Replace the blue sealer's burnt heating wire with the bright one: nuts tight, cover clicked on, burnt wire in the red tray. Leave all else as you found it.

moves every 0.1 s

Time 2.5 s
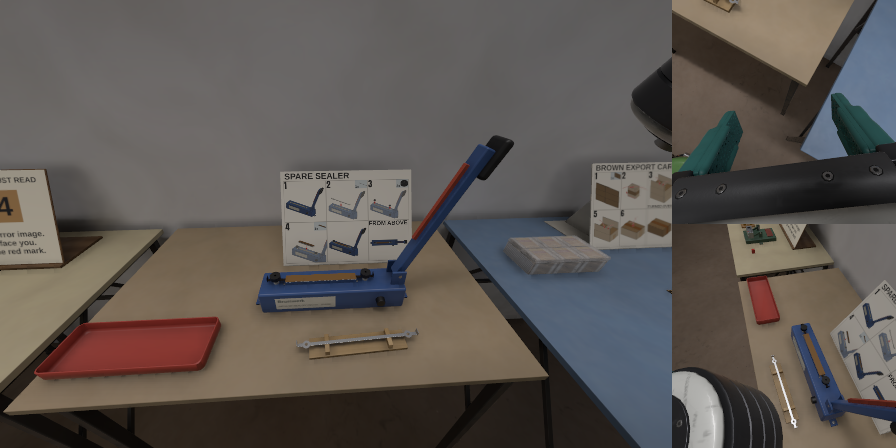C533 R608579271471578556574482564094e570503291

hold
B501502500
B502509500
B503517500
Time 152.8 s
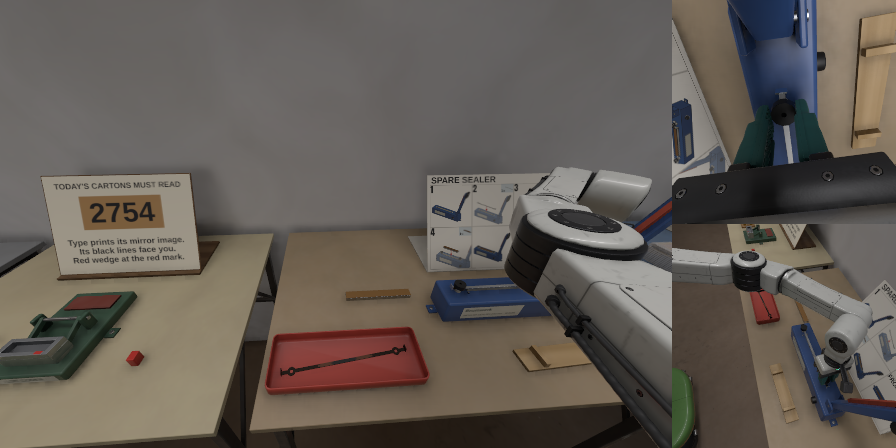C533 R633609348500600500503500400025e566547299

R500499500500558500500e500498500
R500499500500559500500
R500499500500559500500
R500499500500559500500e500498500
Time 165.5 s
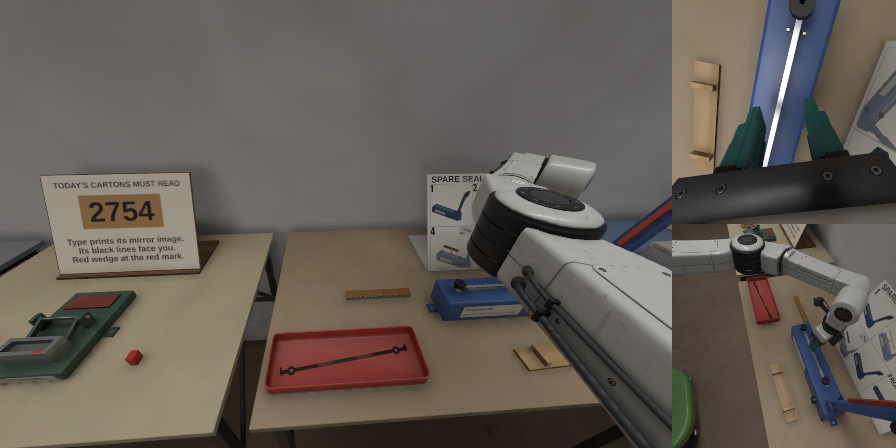C533 R600603348480597484447503585042e552541300

R455499498494458508500
R457498497491458505500
R458499498489457503500
R459499499488457502500
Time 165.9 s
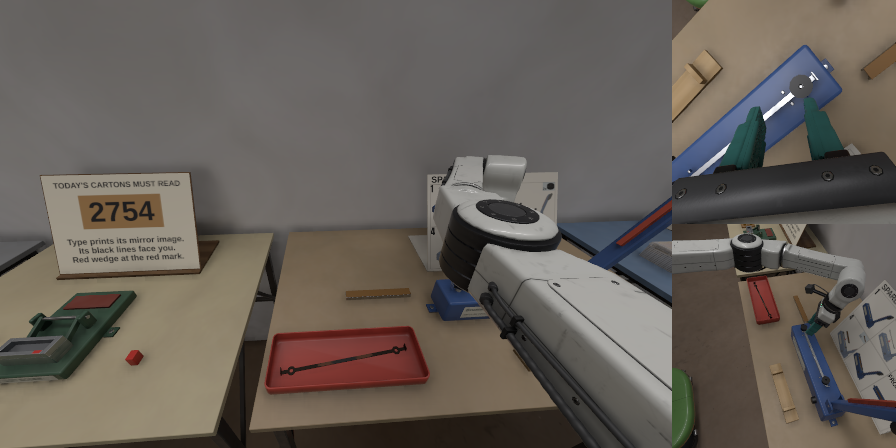C533 R581602347489592462407504537042e544545300

R460499499488458501500e478509495
R460499499489458501500e473508496
R460500500489458501500
R461502502490458499500
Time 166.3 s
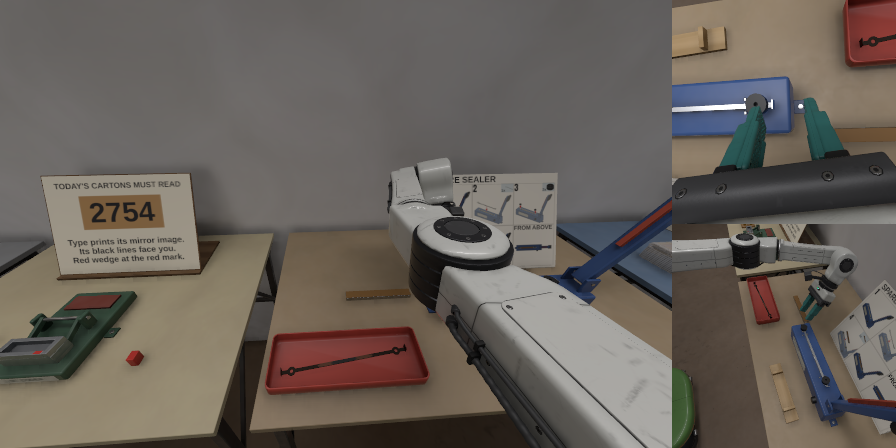C533 R564603347517584448403504474042e533550298

R462504503491458496500
R462506504492457494500
R463508506493457492500
R463509507494458491500e449526468
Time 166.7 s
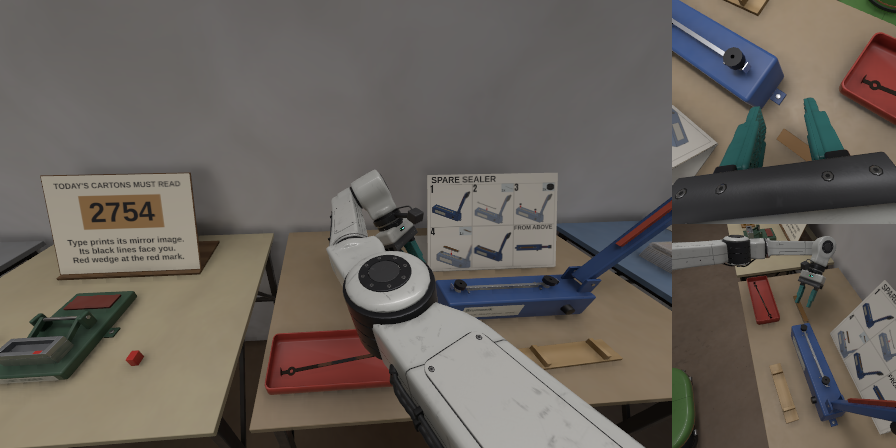C533 R548605349554575461438504422042e513559289

R462510508494458490500
R462510508494458490500
R467509508496464492500
R475506506497473494500
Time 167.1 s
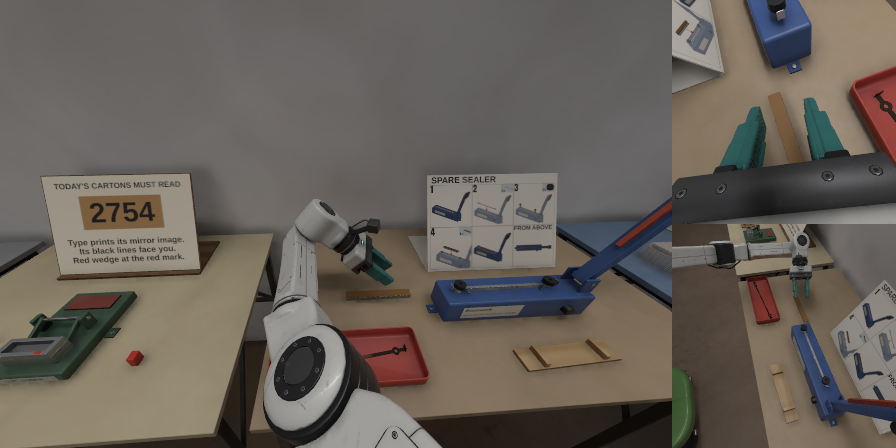C533 R532609352577564495492502400042e495572273

R485503504498484496500
hold
hold
hold
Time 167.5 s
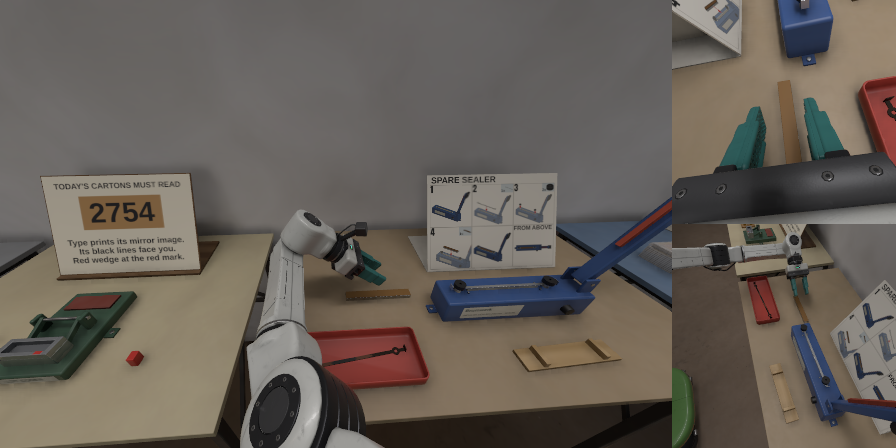C533 R528610353579561505507500400042e493575268

hold
R502511500
R504522500
R507533501
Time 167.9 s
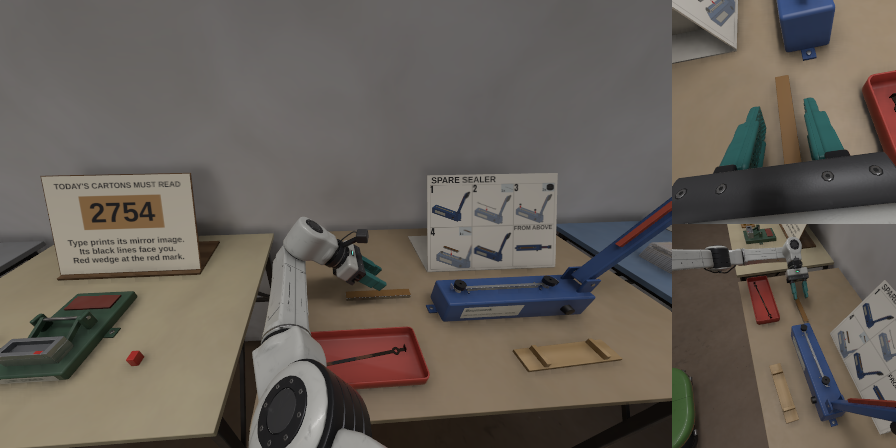C533 R529617354579561505506500400042e494577269

R507536502e511510504
R504533501
R501523500
R500513500
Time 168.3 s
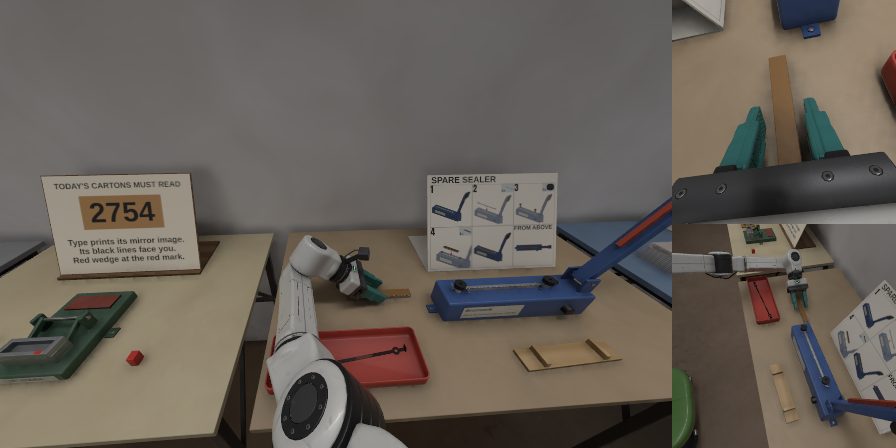C533 R531629354579561505506500400042e498581270

hold
hold
hold
R500499499500500500460
R500499499500500500460
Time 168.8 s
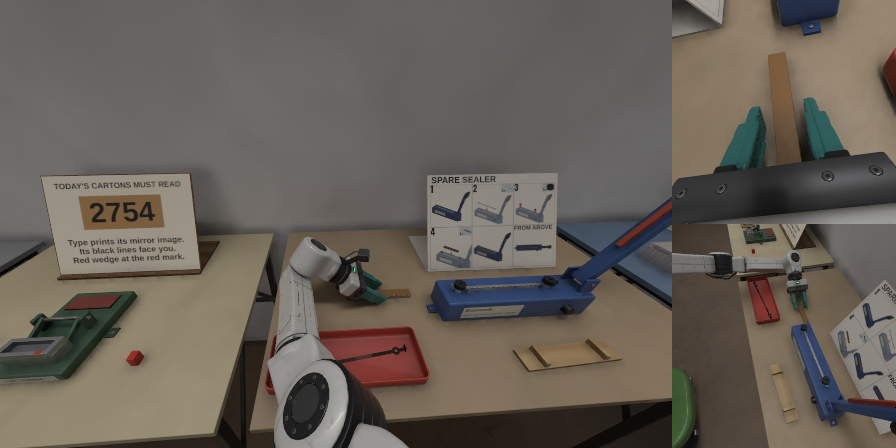C533 R531629354579561505506500400042e499581270

R500500500500500500460
hold
R500499500500500500467
hold
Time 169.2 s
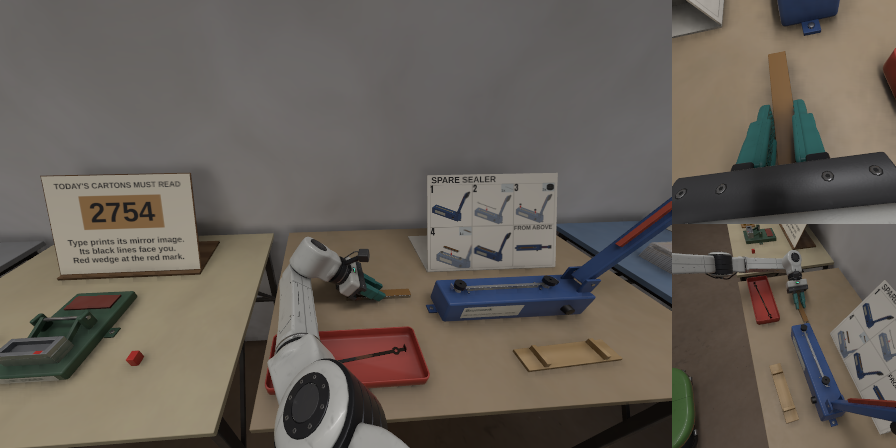C533 R531629354579561505506500400021e499581270

hold
hold
R501494500
R501483500
R500470500
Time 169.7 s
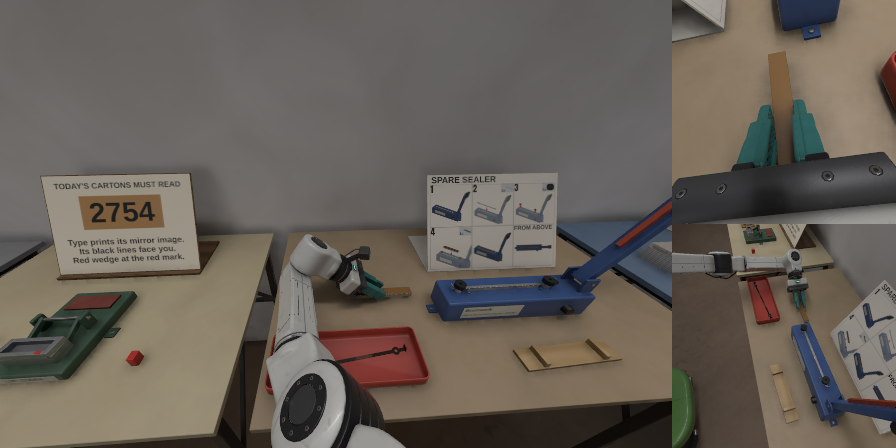C533 R531626354579562505506500400021e498581270

R499458500
R502451500e485482497
R506450499
R517458497
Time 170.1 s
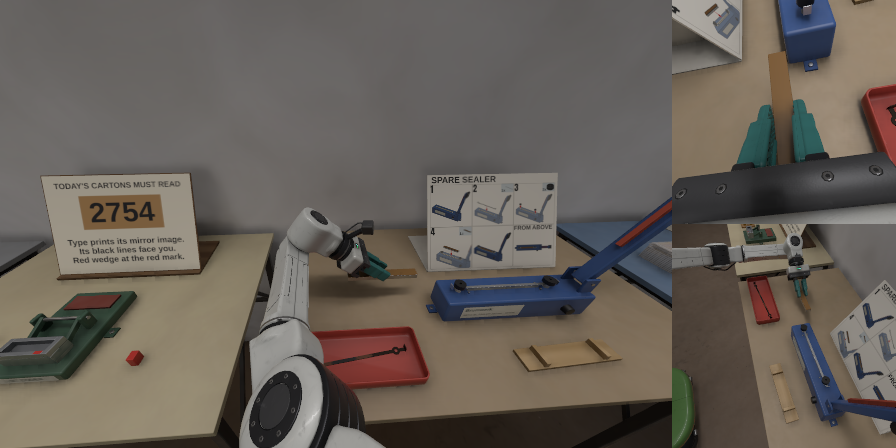C533 R532607354578562505507500400021e492574268

R533472496
R545486495
R551495494
R551499494e507508502
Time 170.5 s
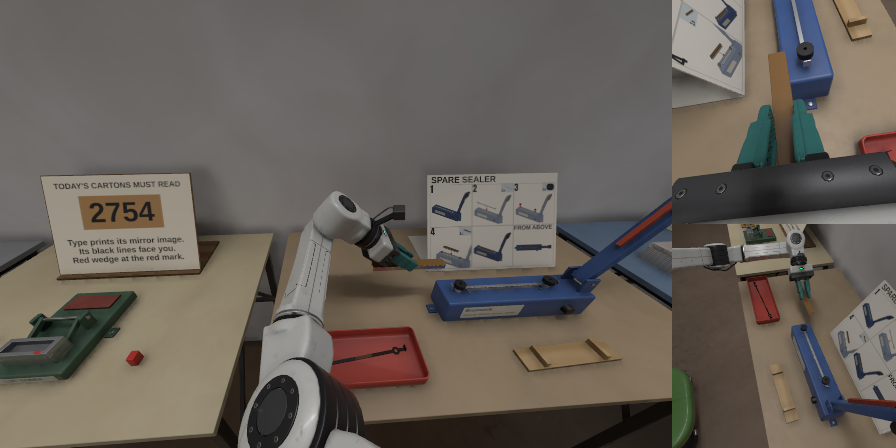C533 R549599352579562505506500400021e493576268

R551501494
R551501494
R552501494
R551500494
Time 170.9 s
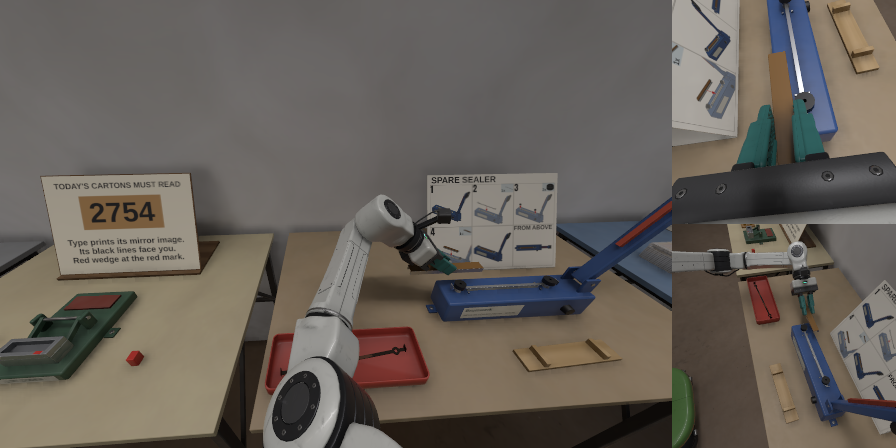C533 R571600350579562505506500400021e497580270

R551500494e514502511
R551500495
R550500495
R548503494500500500500
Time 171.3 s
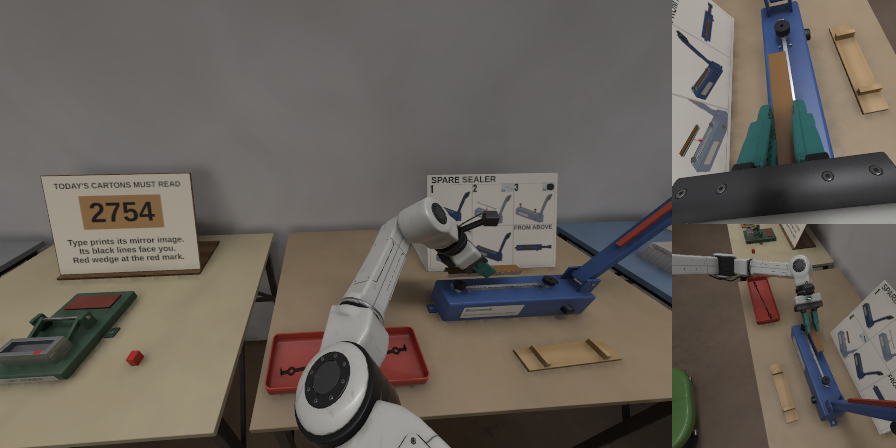C533 R593600347579562505506500400021e505580276

R544507494
R532512496e514504506
R515517498
R503515500
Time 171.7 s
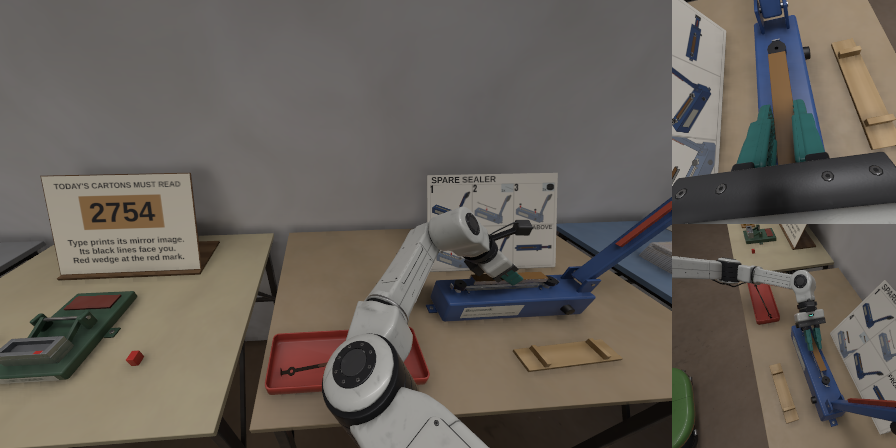C533 R606605346578562505506500400021e511583278

hold
hold
hold
R499504500
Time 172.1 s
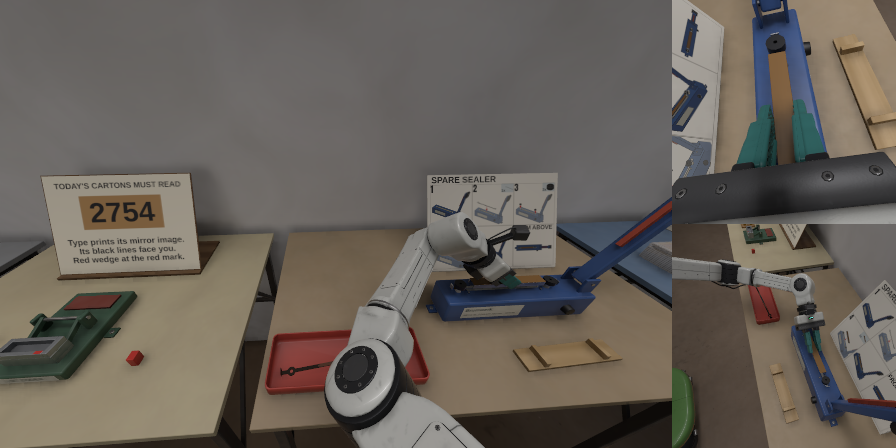C533 R607607346579562505506500400021e511584278

R499508500
R500509500
R500508500
R500507500
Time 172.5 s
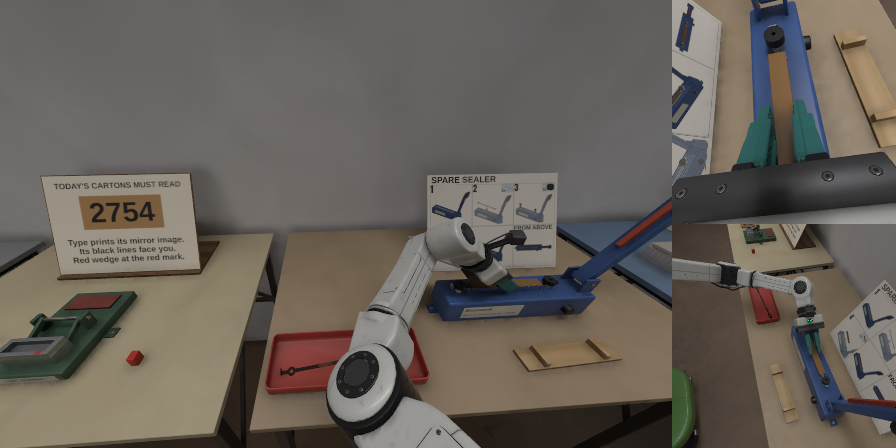C533 R606611346579562505506500400021e512586277

R500506500
R500506500
R500509500
R500511500
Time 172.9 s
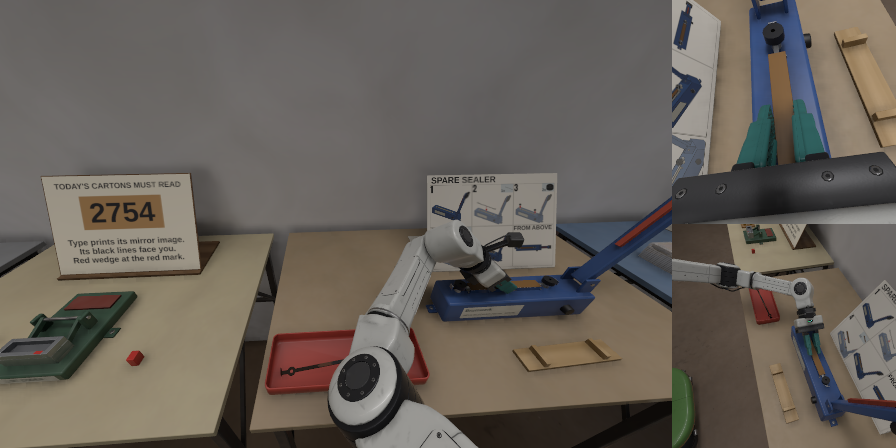C533 R606612346579561505506500400021e512587277

R500513500
R500513500
hold
hold
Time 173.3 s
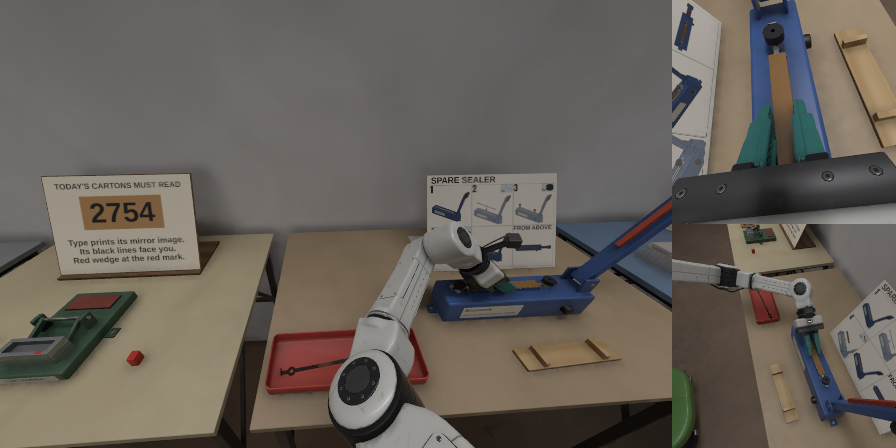C533 R606612346580560505506500400021e512587276

R500509500
R500506500
R500502500
R500499500
hold
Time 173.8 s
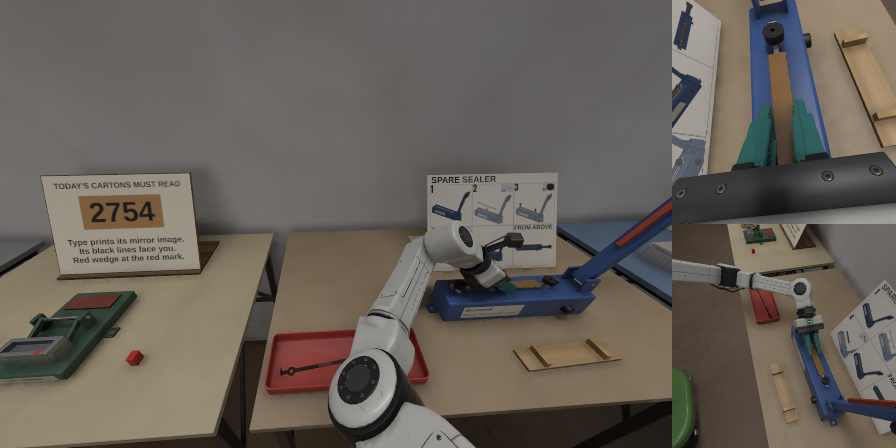C533 R606612346579561505506500400021e512587276

hold
R500498500500500501529
hold
hold
hold
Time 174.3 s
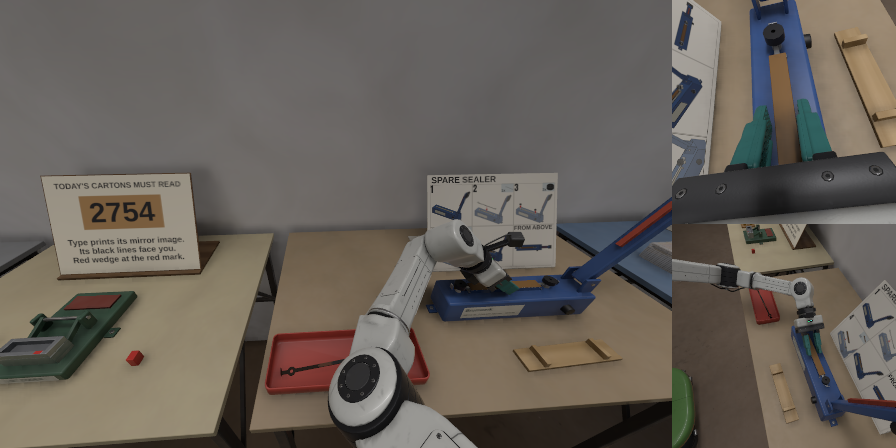C533 R606611346579561505506500400034e512586277

hold
hold
R499499500
R499491500
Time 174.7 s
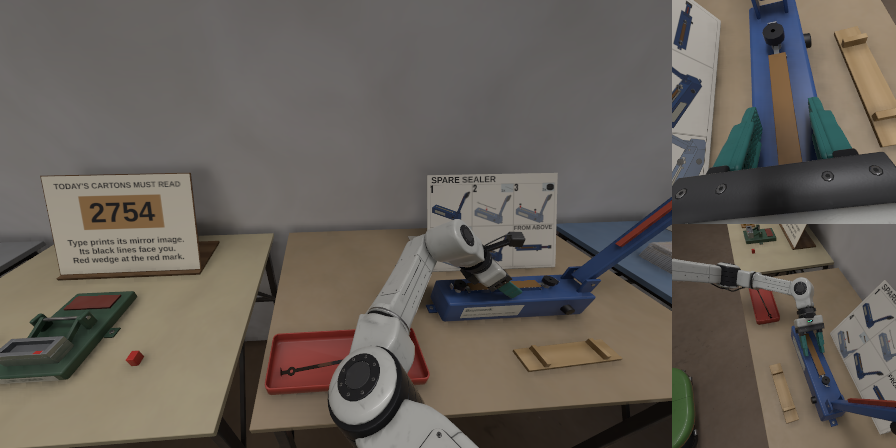C533 R606611346579562505506500400050e512586277

R499481499e495488505
R497470498
R494463496
R490459493
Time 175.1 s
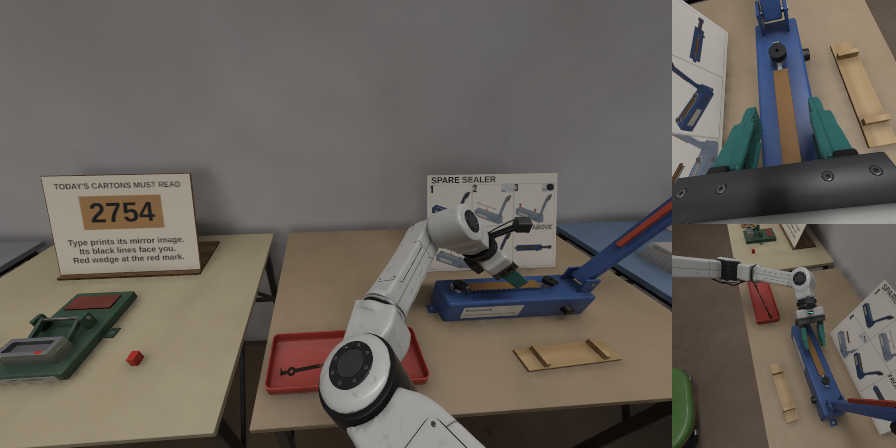C533 R605600345579562505506500400050e509581278

R487458491
R485459491e484480500
R487462492e485479500
R489470493
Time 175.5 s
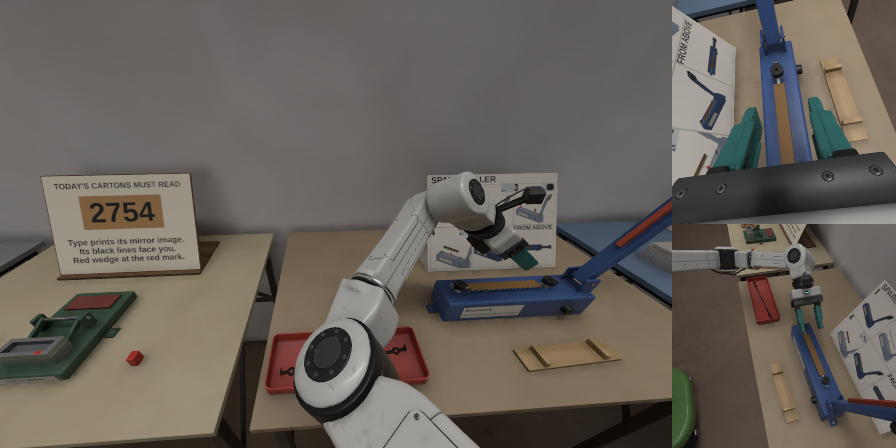C533 R599583342579562505507500400050e503572278

R493480495
R496489497
hold
hold
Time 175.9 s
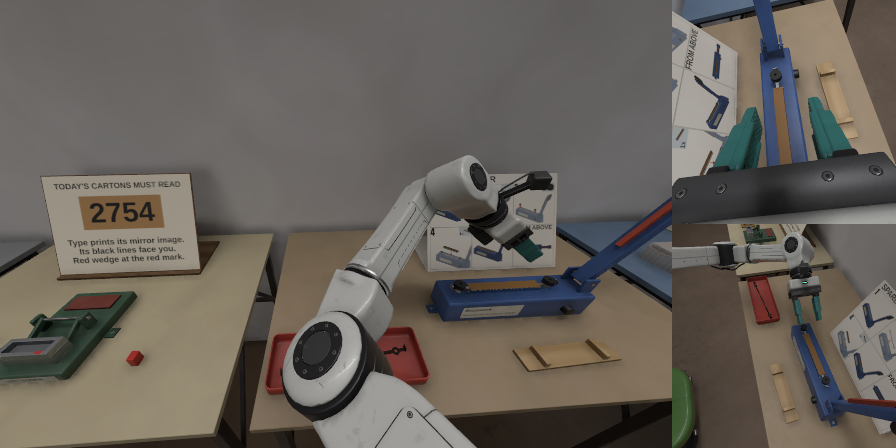C533 R597577340579562505506500400050e501570278

hold
hold
hold
hold
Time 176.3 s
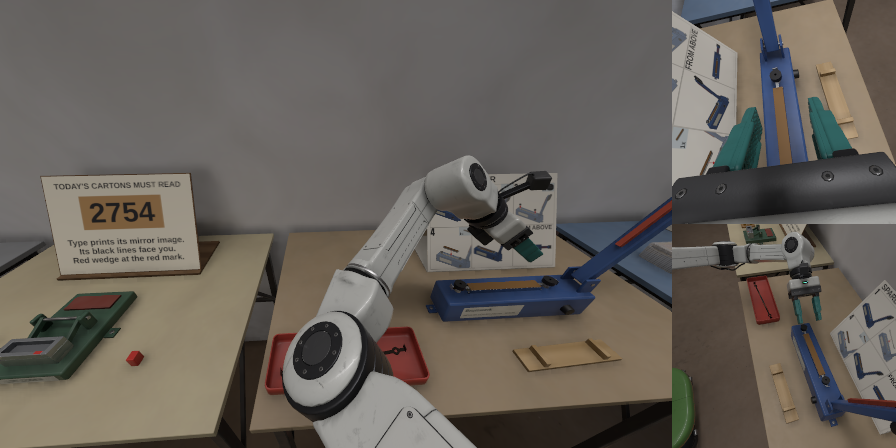C533 R597577340579562505506500400050e501570278

hold
hold
